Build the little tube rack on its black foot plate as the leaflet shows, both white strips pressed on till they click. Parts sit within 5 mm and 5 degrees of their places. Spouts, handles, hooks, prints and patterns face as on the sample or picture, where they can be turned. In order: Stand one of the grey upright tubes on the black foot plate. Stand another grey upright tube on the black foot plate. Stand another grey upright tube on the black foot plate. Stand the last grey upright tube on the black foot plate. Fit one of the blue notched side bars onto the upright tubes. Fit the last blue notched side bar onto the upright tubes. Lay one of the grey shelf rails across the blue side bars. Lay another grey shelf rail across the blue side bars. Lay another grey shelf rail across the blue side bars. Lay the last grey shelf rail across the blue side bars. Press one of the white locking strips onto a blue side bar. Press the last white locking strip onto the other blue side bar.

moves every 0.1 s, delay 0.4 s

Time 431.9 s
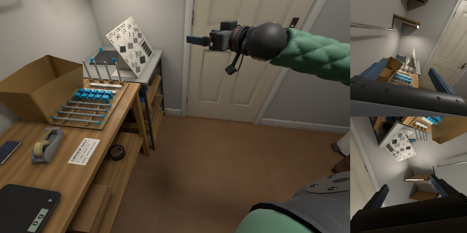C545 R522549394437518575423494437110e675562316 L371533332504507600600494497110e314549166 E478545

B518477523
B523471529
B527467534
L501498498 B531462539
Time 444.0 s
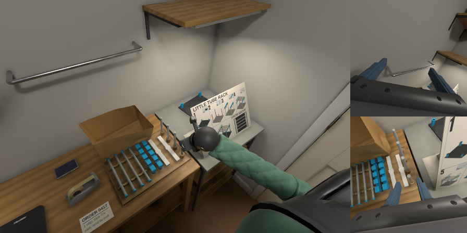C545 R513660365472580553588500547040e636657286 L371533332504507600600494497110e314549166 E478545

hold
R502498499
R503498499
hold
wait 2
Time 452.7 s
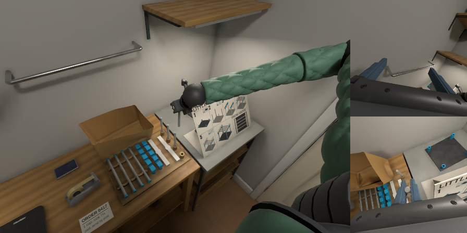C545 R504634398474580554590500543011e638551361 L372533332504507600600494497110e315549165 E478545

R517510553501516500500e483504512
R522516552501517500500e483506512
R523518549500515500500e484508511
R524519547500513500500e485509510
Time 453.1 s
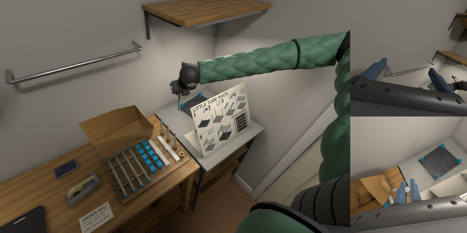C545 R506626421482581556595500530011e635546363 L372533331504507600600494497110e315548165 E478545

R526519548501511500500e486511509
R526518547501509500500e486510509
R527519547500508500500e486511509
R527518546500506500500e484509509
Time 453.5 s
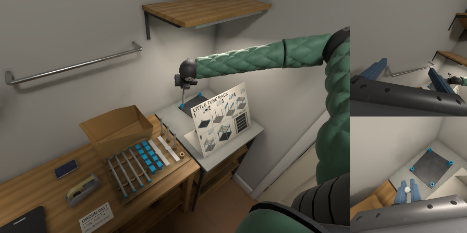C545 R514634442495581559600500508011e630548366 L372533331504507600600494497110e315548164 E478545

R528518547501505500500e483510510
R528517548501505500500e483511509
R528516547501504500500e481512510
R527516545500503500500e480513510
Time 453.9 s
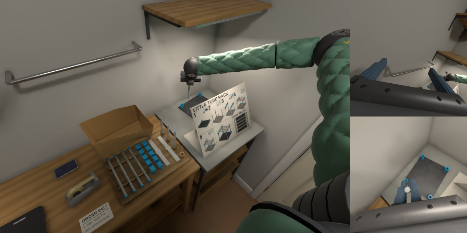C545 R525642463503581559600500495011e626551369 L372533331503507600600494497110e315548164 E478545

R527517545500503500500e475514512
R528517545501503500500e474517512
R528517545501503500500e470518513
R526520540e468522514
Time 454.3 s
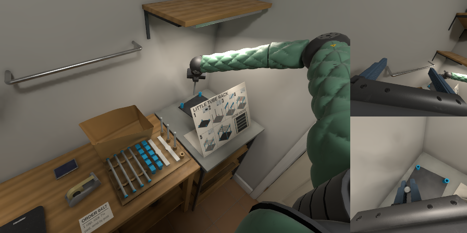C545 R536649483507580559599500488011e621555371 L372533331503507600600494497110e315548164 E478545

R520517533501502500500
R514515521
R507512509
R502505502500500500500
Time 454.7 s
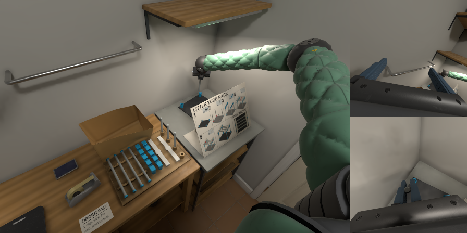C545 R548657502509580559599500484011e613560375 L372533331503507600600494497110e315548164 E478545

hold
hold
hold
hold
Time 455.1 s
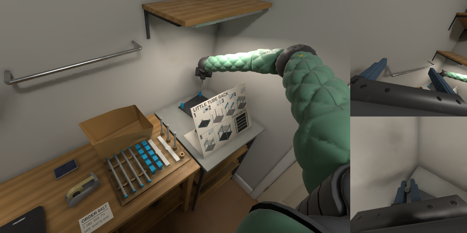C545 R553664511510580559598500482011e606565377 L372533331504507600600494497110e315548163 E478545

hold
hold
R500499499
hold
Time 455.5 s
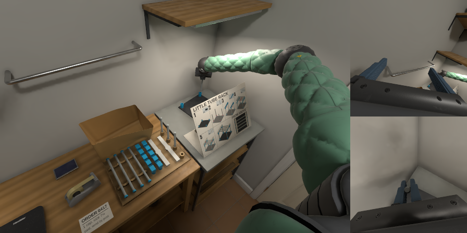C545 R553664511510580559598500482011e605566378 L372533331504507600600494497110e315548163 E478545

hold
hold
hold
hold
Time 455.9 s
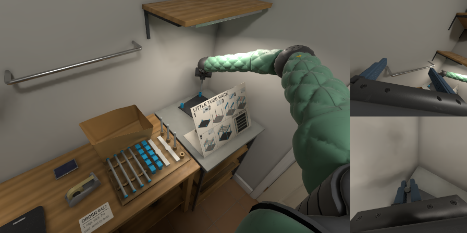C545 R552664511510580559598500482011e605566378 L372533331504507600600494497110e315548163 E478545

hold
hold
R501498498
hold
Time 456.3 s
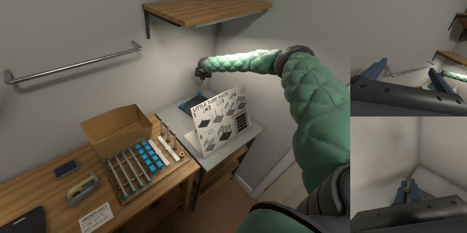C545 R552664511510580559598500482011e605566378 L372533331504507600600494497110e315548163 E478545

hold
hold
R500503499
R499508498
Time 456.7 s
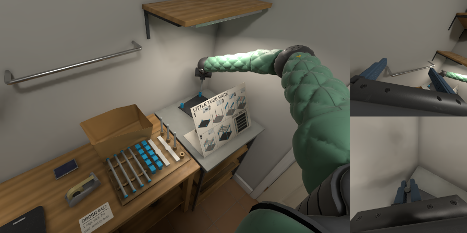C545 R552664511510580559598500482011e605566378 L372533331504507600600494497110e315548163 E478545

R500512498500500499500
R501513499
R501516499e483513504
R502519499e483514504
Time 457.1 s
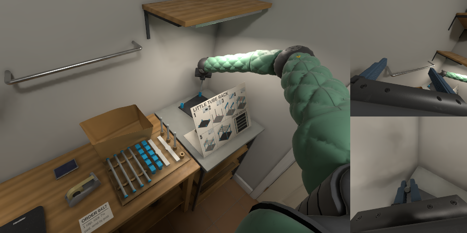C545 R552665511510580559598500482011e605567378 L372533331504507600600494497110e315548163 E478545

R502519499e484514503
R503516499
R503511499
R503506499
